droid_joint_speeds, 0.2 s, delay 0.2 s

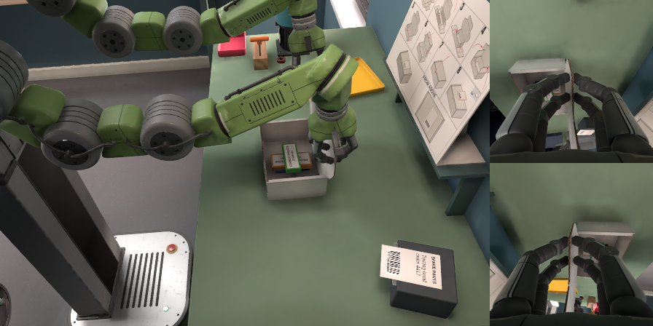R joints -1 39 37 37 60 -132 -128, 692 -136 1008, 14 21 -97, -99 0 -14, 1, tips 18 -9 147, 18 8 147, -18 10 146, -18 -9 147. L joints -1 40 34 41 62 -134 -127, 690 140 1008, 13 -20 -97, 99 -1 14, 0, tips 18 7 147, 18 -9 147, -18 -8 148, -18 8 148. Torso joints 716. Base. Camera 518 -753 1633, -3 70 -72, 100 -4 -8

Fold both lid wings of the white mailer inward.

[0.00, -0.01, 0.01, 0.00, 0.00, 0.00, 0.00, 1.00, 0.000, 0.060, -0.024, 0.000, -0.085, -0.034, 0.000, -0.048, -0.031, 0.000, 0.076, -0.032, 0.00, -0.01, 0.01, 0.00, 0.00, 0.00, 0.00, 1.00, 0.000, -0.021, -0.013, 0.000, 0.024, -0.019, 0.000, 0.024, -0.022, 0.000, -0.026, -0.018, 0.000, 0.000, 0.000, 0.00]
